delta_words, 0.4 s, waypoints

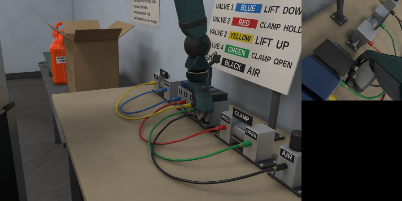R 149 366 934, -16 80 58, 32 60 -74, 1, tips 18 35 106, 19 57 107, 6 45 63. Base. Camera 406, 0 32 95, 100 -1 0

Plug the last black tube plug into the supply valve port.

R left 2 up 1 near 1 tipaway 0 open 8t500495501i500504501m500500500 B500500500
